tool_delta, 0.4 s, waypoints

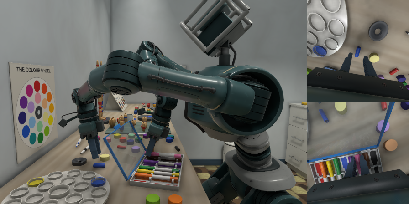R -13 288 737, -30 95 7, 21 -1 98, 13. L -202 276 691, 18 98 1, -6 0 100, 33. Base. Camera 331, 0 13 99, 100 -1 0

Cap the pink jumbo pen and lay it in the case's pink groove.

R493499517500501499487 L499499537501500501500 B500500500
